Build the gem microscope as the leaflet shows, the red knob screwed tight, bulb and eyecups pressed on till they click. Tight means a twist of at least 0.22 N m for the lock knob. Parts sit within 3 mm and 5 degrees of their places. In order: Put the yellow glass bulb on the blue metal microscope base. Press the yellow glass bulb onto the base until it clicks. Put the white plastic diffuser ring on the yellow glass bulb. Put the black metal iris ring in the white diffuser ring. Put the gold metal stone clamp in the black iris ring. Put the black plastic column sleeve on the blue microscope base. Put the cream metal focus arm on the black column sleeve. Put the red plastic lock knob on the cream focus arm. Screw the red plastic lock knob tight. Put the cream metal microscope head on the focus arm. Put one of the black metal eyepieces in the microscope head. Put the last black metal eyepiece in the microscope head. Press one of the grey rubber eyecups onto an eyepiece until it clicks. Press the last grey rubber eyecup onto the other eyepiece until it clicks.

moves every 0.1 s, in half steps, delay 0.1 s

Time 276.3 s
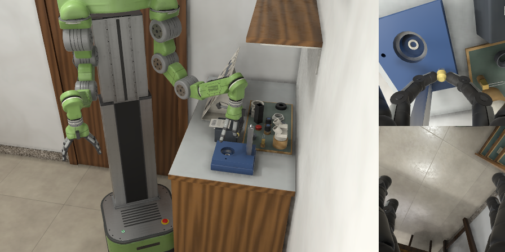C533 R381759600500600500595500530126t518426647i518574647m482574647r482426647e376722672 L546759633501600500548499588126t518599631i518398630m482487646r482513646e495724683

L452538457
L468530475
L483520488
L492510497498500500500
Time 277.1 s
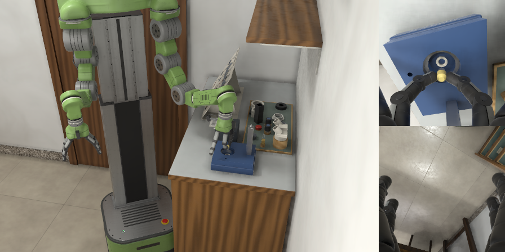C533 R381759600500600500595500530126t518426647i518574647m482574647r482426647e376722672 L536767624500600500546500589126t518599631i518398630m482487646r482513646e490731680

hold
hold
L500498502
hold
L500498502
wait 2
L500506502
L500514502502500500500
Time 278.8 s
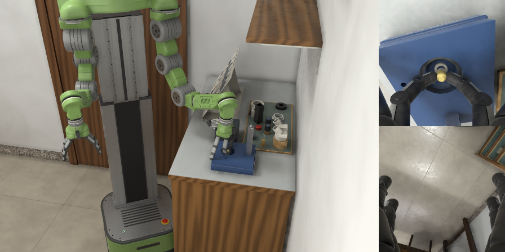C533 R381759600500600500595500530126t518426647i518574647m482574647r482426647e376722672 L537774624499600502546499589126t518599631i518398630m482487646r482513646e491733680

L500500500
L500502500
L498502500
L498504502
L498504502
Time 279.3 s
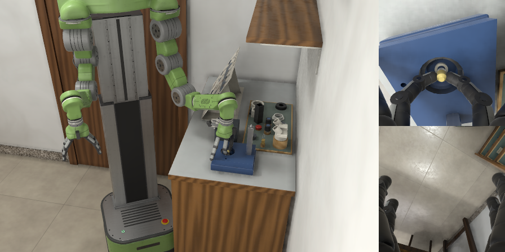C533 R381759600500600500595500530126t518426647i518574647m482574647r482426647e376722672 L537775624499600502546499589126t518599631i518398630m482487646r482513646e491733680

hold
L500500502502500498500
hold
hold
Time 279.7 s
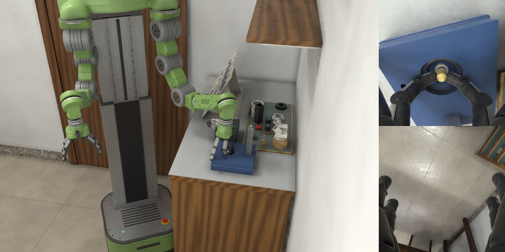C533 R381759600500600500595500530126t518426647i518574647m482574647r482426647e376722672 L537775624500600502546498589126t518599631i518398630m482487646r482513646e490733680

Lm500494500r500506500
Lm500491500r500509500
Lm500490499r500509499
Lm500489500r500507500
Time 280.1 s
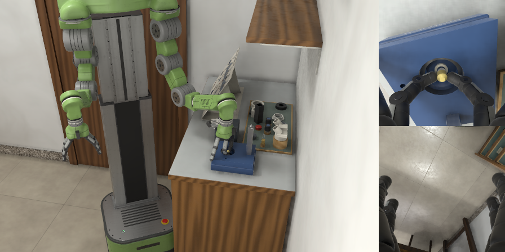C533 R381759600500600500595500530126t518426647i518574647m482574647r482426647e376722672 L537775624500600502546498589126t518599631i518398630m482486645r482516646e490733680

L498502502m500489502r500505501
Lm500491504r500503503
L498502502500500502500m500496503r500498503
Lm500500503r500495502
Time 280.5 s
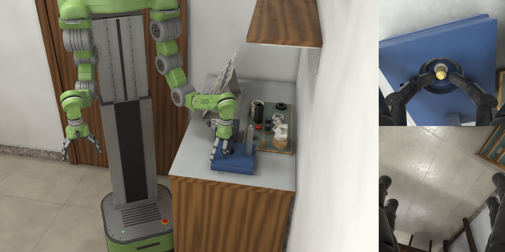C533 R381759600500600500595500530126t518426647i518574647m482574647r482426647e376722672 L537775624500600502546498589126t518599631i518398630m482483644r482518645e490733680

Lm500503503r500494502
Lm500504502r500496500
Lr500500499
Lm500501500r500504498
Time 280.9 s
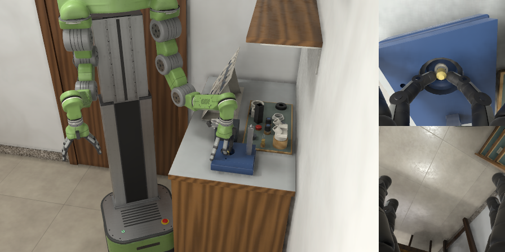C533 R381759600500600500595500530126t518426647i518574647m482574647r482426647e376722672 L537775624499600502546499589126t518599631i518398630m482485647r482514648e491733680

Lm500499498r500508498
Lm500495498r500508498
L498494502m500492498r500501499
L498488502m500492498r500499501
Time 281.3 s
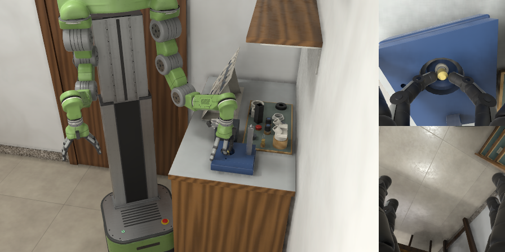C533 R381759600500600500595500530126t518426647i518574647m482574647r482426647e376722672 L537775624499600502546499589126t518599631i518398630m482486646r482518645e491733680

L498484504m500492499r500496502
L500484502m500499501r500497501
Lm500503502
L500496502m500506502
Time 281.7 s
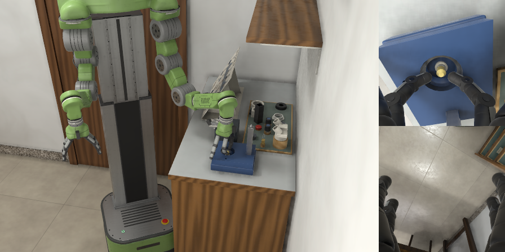C533 R381759600500600500595500530126t518426647i518574647m482574647r482426647e376722672 L537772624499600502546498589126t518599631i518398630m482478644r482517646e491732680

hold
L498498502
L500498502m500506500r500493500
L500498502m500509500r500492500
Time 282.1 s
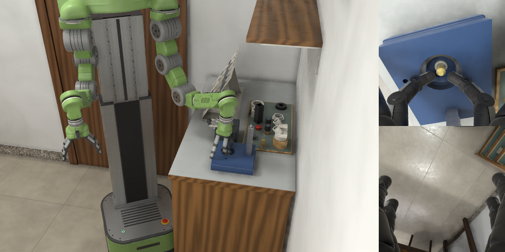C533 R381759600500600500595500530126t518426647i518574647m482574647r482426647e376722672 L537772624499600502546498589126t518599631i518398630m482483646r482516646e491732680

hold
Lr500496500
hold
hold
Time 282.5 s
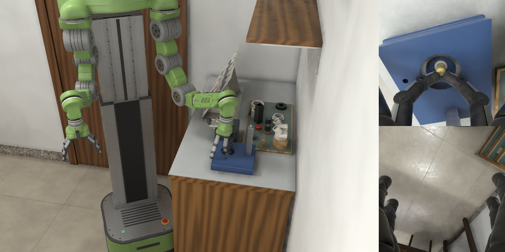C533 R381759600500600500595500530126t518426647i518574647m482574647r482426647e376722672 L537772624499600502546498589126t518599631i518398630m482492646r482508646e491732680

hold
Li500497497
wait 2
L498500502
L498504502
L498506502
L500506502
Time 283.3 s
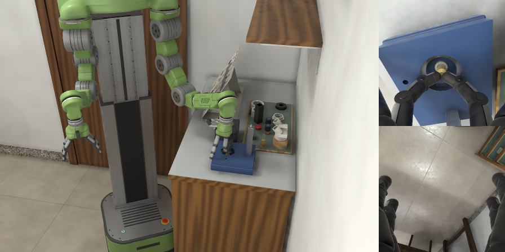C533 R381759600500600500595500530126t518426647i518574647m482574647r482426647e376722672 L537773624499600502546498589126t518599631i518397629m482492646r482508646e491732680

L500508502m500500501
L500508502
L498508502m500502500r500498500
Lm500503500r500497500
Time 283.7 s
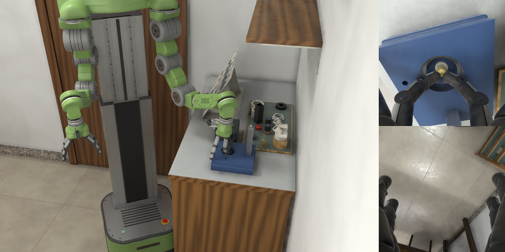C533 R381759600500600500595500530126t518426647i518574647m482574647r482426647e376722672 L537773624500600502546498589126t518599631i518397629m482491647r482509647e491733680

Lr500496500
hold
L500508504
L500500502
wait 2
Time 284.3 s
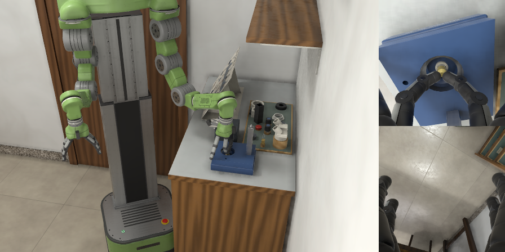C533 R381759600500600500595500530126t518426647i518574647m482574647r482426647e376723672 L537773624500600502546498589126t518599631i518397629m482492647r482509648e491732680

L500502502500500500500m500500498r500498498
Lr500497497
Lm500501497r500498497
L500494504t500474515i500534518m500500501r500499500
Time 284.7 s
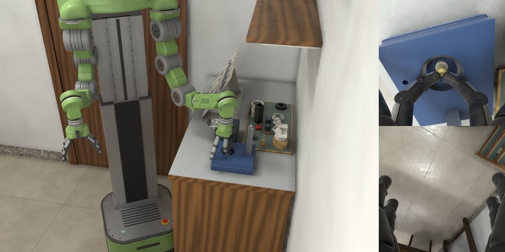C533 R381759600500600500595500530126t518426647i518574647m482574647r482426647e376722672 L537773624500600502546498589126t518599631i518397629m482491646r482509647e491733680

L500480504t500463516i500539518m500499501r500501501
L505462509500502502500t500465512i500537514m500498501r500502501
L520442524500504502500t500477503i500518503
L540434544500508500500t500484500i500512500
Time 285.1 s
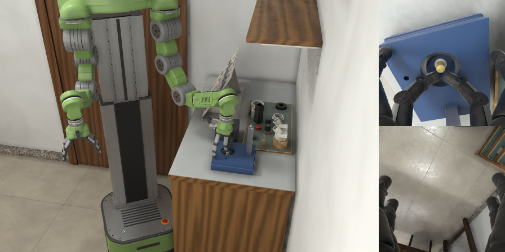C533 R381759600500600500595500530126t518426647i518574647m482574647r482426647e376722672 L538769624499600502547499588118t518566646i518432646m482490647r482509647e491731679

L558438560500510500500t500484500i500512500
L569446569500512500500t500483500i500512500
L575454572500512500500t500486500i500512500
L579460572500514500500t500488500i500512500
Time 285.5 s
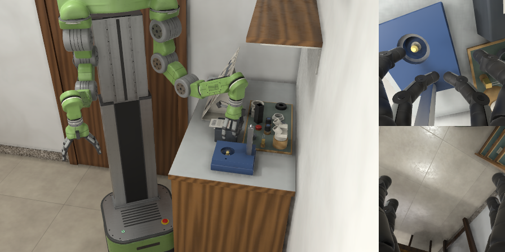C533 R381759600500600500595500530126t518426647i518574647m482574647r482426647e376722672 L549756636499600501553499585082t518545646i518447647m482489647r482510647e496720683

L579466572502516500500t500495500i500512500
L579468574502518498500t500496500i500512500
L579472574500518498500t500495500i500513500m500483500r500517500
L579476576500518498500t500498500i500507500m500478500r500522500
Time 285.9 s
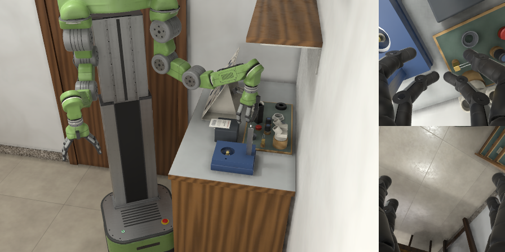C533 R381759600500600500595500530126t518426647i518574647m482574647r482426647e376722672 L567748652498600501563500578058t518535646i518461647m482489647r482510647e505712686

L579480578500518498500i500503500r500520500
L578482580500518498500
L576486582500518498500
L574492582500520498500
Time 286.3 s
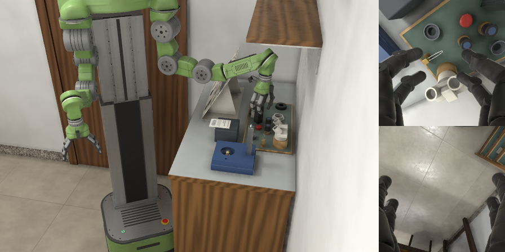C533 R381759600500600500595500530126t518426647i518574647m482574647r482426647e376722672 L585744669498600501573500568049t518533646i518467647m482469647r482531647e517705690

L574498584500520498500
L570504587500518498500
L564514589498518496500
L558526588498518496500
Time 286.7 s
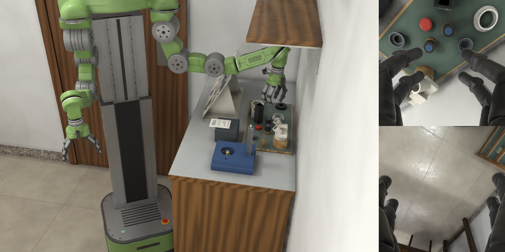C533 R381759600500600500595500530126t518426647i518574647m482574647r482426647e376722672 L602744687498600501583501556050t518533646i518467647m482467647r482533647e529700697

L550544587500516498500
L540562578500514496500
L526578561500512496500
L514584542500512496500
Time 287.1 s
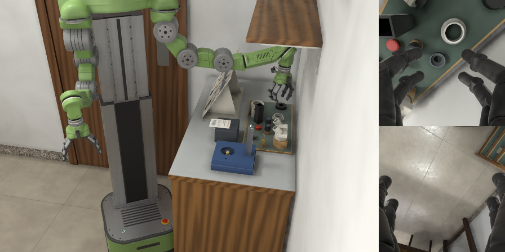C533 R381759600500600500595500530126t518426647i518574647m482574647r482426647e376722672 L614754706498600500589502546050t518533646i518467647m482467647r482533647e538699705

L506578523500508496500
L501562510500504496500
L498540502500504496500
L498522500
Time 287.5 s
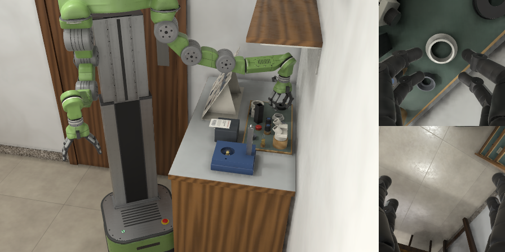C533 R381759600500600500595500530126t518426647i518574647m482574647r482426647e376722672 L616770712498600500592501540050t518533646i518467647m482467647r482533647e540702708

hold
hold
hold
L496498500
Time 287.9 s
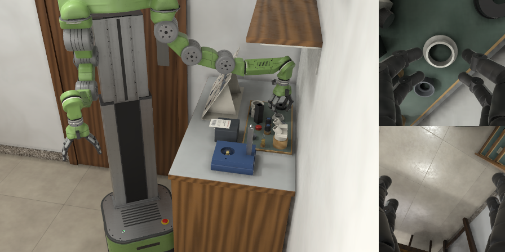C533 R381759600500600500595500530126t518426647i518574647m482574647r482426647e376722672 L617773712500600500592500538050t518533646i518467647m482467647r482533647e540703708

L496500500
L496508500
L496520500
L494530499
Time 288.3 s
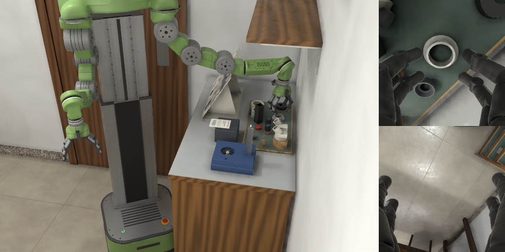C533 R381759600500600500595500530126t518426647i518574647m482574647r482426647e376722672 L616774712500600500592500539050t518533646i518467647m482467647r482533647e540703708

L496534500
L498528500
L498516500
L496506502
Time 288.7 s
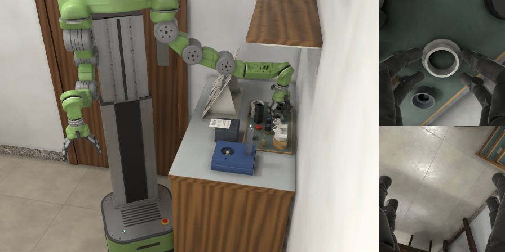C533 R381759600500600500595500530126t518426647i518574647m482574647r482426647e376722672 L616781711499600500592500538050t518533646i518467647m482467647r482533647e541704708

hold
hold
hold
hold
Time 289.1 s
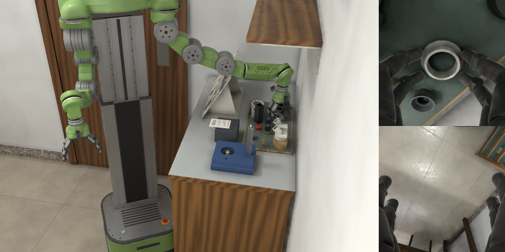C533 R381759600500600500595500530126t518426647i518574647m482574647r482426647e376722672 L616782711500600500592500539050t518533646i518467647m482467647r482533647e540704708

hold
L496498502
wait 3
Lt500498500i500502500m500502500r500497500
Lt500495500i500505500m500505500r500495500
Lr500494500
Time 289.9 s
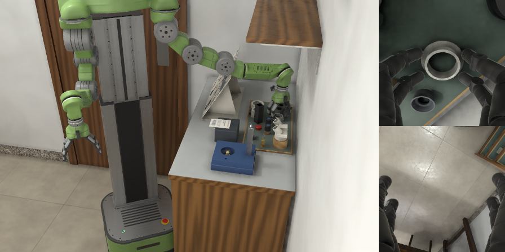C533 R381759600500600500595500530126t518426647i518574647m482574647r482426647e376722672 L616782712500600500592500539049t518533646i518467647m482467647r482532647e540704708

Lt500495500i500505500m500505500r500494500
Lt500495500i500505500m500505500r500494500
Lt500495500i500505500m500505500r500494500
Lt500495500i500505500m500505500r500494500
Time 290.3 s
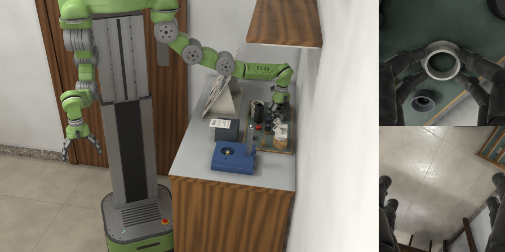C533 R381759600500600500595500530126t518426647i518574647m482574647r482426647e376722672 L616782712500600500592500539037t518526646i518473647m482473647r482526647e540704708

Lt500501500i500501500m500505500r500499500
Lt500495499i500508498m500508498r500492498
Lt500489496i500517494m500516494r500483493
Lt500485495i500521493m500520493r500478492
Lm500519493
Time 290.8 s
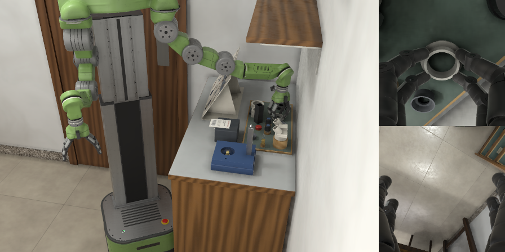C533 R381759600500600500595500530126t518426647i518574647m482574647r482426647e376723672 L616782711500600500592500539032t518524647i518476646m482477647r482523647e540704708

Li500520493m500519493r500479492
Lt500486495m500520493
Li500521493r500478492
L498496500i500521492m500521492r500478491
L496484500t499485495i500522492r500477491
L496468500m500522492
L490444495498498500500
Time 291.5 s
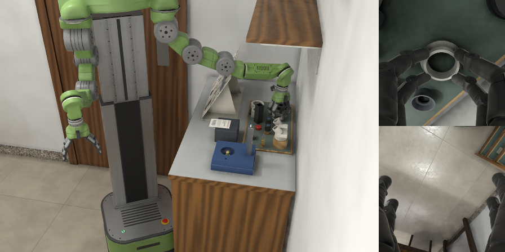C533 R381759600500600500595500530126t518426647i518574647m482574647r482426647e376722672 L616781711500600500592500538030t519523646i518477646m482477646r482522646e540704708

L485420486
L477408474500498500500
L470402463
L461406450500496502500
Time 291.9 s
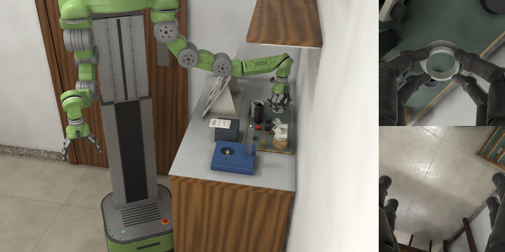C533 R381759600500600500595500530126t518426647i518574647m482574647r482426647e376722672 L613766708501600500592499540030t518523646i518477646m482477646r482522646e535706706

L456414441
L452422435500498504500
L448428433500496504500
L443436426
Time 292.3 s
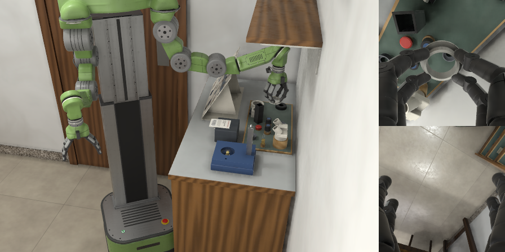C533 R381759600500600500595500530126t518426647i518574647m482574647r482426647e376722672 L604747696501600500591499542030t518523646i518477646m482477646r482522646e529704701

L439444422500496502500
L438450419
L436456417500496504500
L434464415500496504500
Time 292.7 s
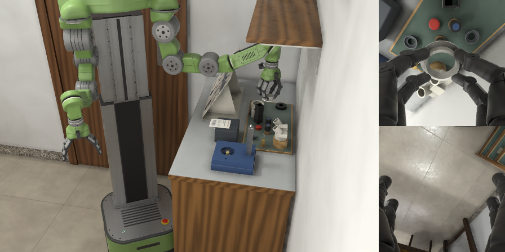C533 R381759600500600500595500530126t518426647i518574647m482574647r482426647e376722672 L592734679502600500590499544030t518523646i518477646m482477646r482522646e520699694

L434472415
L432480413500496502500
L431486411
L431494411498496502500e462482474
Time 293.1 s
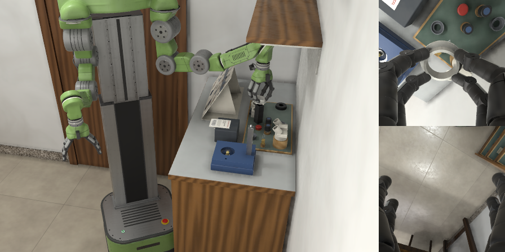C533 R381759600500600500595500530126t518426647i518574647m482574647r482426647e376722672 L578728660501600500588499547030t518523646i518477646m482477646r482522646e511694688

L431500411
L433508411500498502500
L435514411500496502500
L435520411
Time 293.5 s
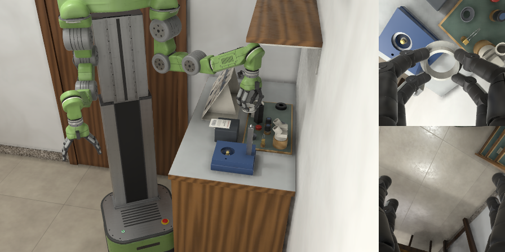C533 R381759600500600500595500530126t518426647i518574647m482574647r482426647e376722672 L563728640501600500587499549030t518523646i518477646m482477646r482522646e504692682

L436526413498498502500e481522466
L438534415498498500500e481520468
L440540420498496500500e481516468
L443548422e485522466
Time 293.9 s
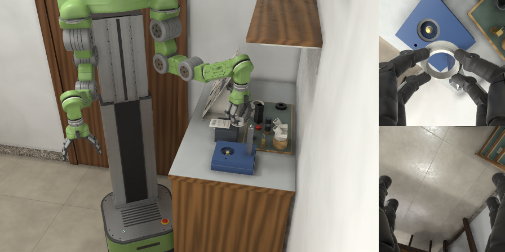C533 R381759600500600500595500530126t518426647i518574647m482574647r482426647e376722672 L549734621500600500586499551030t518523646i518477646m482477646r482522646e499697674

L447556424
L451566429498498500500
L458570438
L470568455
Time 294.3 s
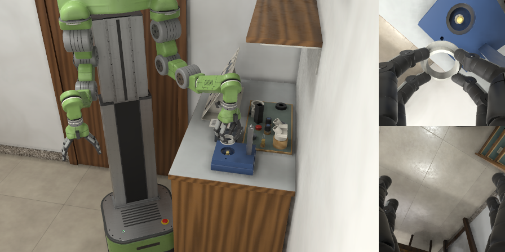C533 R381759600500600500595500530126t518426647i518574647m482574647r482426647e376723672 L537747604500600501585499553030t518523646i518477646m482477646r482522646e496703666

L481560472
L489544487496498500500
L494528495
L500512502
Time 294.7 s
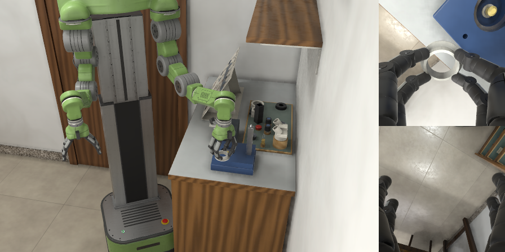C533 R381759600500600500595500530126t518426647i518574647m482574647r482426647e376723672 L532760596500600500584500554030t518523646i518477646m482477646r482522646e495710662

hold
L500500502
hold
hold
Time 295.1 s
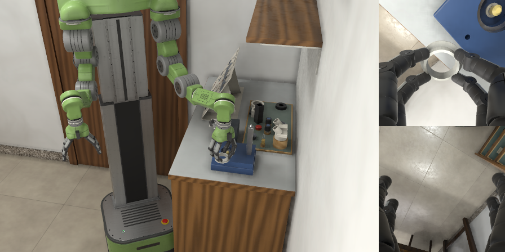C533 R381759600500600500595500530126t518426647i518574647m482574647r482426647e376723672 L532761596500600499584500554030t518523646i518477646m482477646r482522646e495711662

hold
L500498504
L502500504
hold
hold
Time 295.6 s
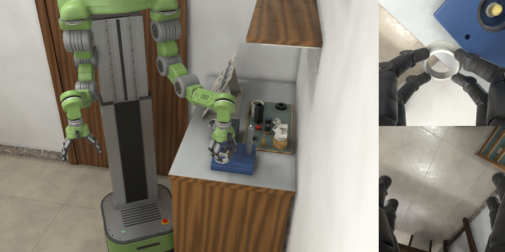C533 R381759600500600500595500530126t518426647i518574647m482574647r482426647e376723672 L533762596500600499584500554030t518523646i518477646m482477646r482522646e495711662

hold
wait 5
B498502500
B489508500
B476517500
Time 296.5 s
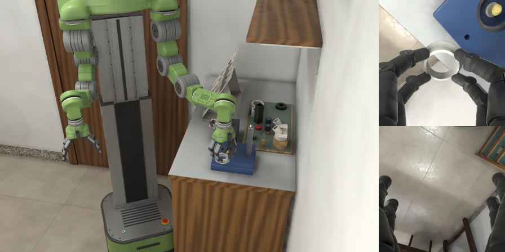C533 R381759600500600500595500530126t518426647i518574647m482574647r482426647e377723673 L533762596500600499584500554030t518523646i518477646m482477646r482522646e495711663

B466526499
B462529499
B463528499
B471522500
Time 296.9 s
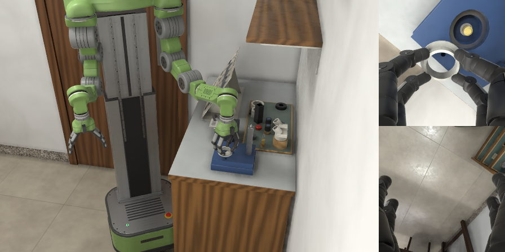C533 R386759616500600500596500530126t518426647i518574647m482574647r482426647e382723689 L538762611500600500584500554030t518523646i518477646m482477646r482522646e500712679

B485511500
hold
hold
hold
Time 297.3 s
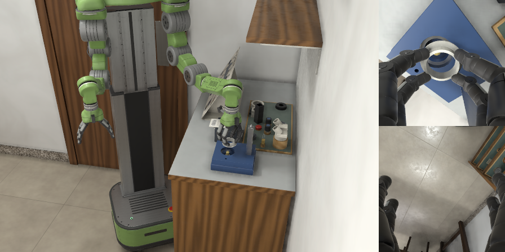C533 R391758627500600499595501530126t518426647i518574647m482574647r482426647e385723697 L542761623500600498584501554030t518523646i518477646m482477646r482522646e503711687

hold
hold
hold
hold
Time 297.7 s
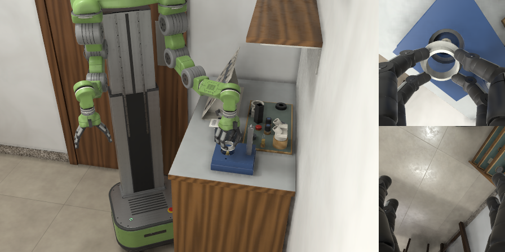C533 R389759624500600500596500530126t518426647i518574647m482574647r482426647e385723698 L541762619500600500584500554030t518523646i518477646m482477646r482522646e503711687

hold
hold
hold
L496502504
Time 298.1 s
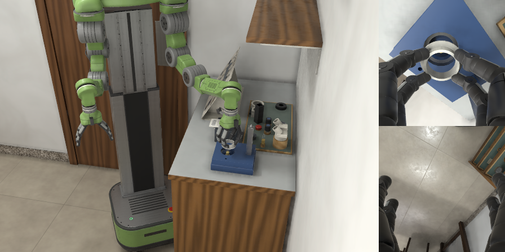C533 R390759625500600500595500530126t518426647i518574647m482574647r482426647e385723697 L541762621500600499584500554030t518523646i518477646m482477646r482522646e504711687

L497506514
L499514512500500500500
L500522504
L498520498
